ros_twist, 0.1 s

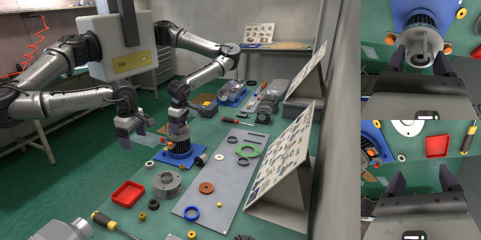R 396 -245 227, -4 4 -100, 32 -95 -5, 77. L 344 16 145, -9 -2 -100, 27 -96 0, 66. Base. Camera 1029 -589 637, -66 60 -45, 70 71 -8

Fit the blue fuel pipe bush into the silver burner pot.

right_twist: {linear: {x: -0.051, y: 0.059, z: -0.069}, angular: {x: 0.43, y: 0.41, z: -0.68}}
right_gripper: {position: 0.042}
left_twist: {linear: {x: 0.014, y: 0.062, z: 0.173}, angular: {x: 0.00, y: 0.00, z: -0.18}}
left_gripper: {position: 0.064}
cmd_vel: {linear: {x: 0.000, y: 0.000}, angular: {z: 0.00}}
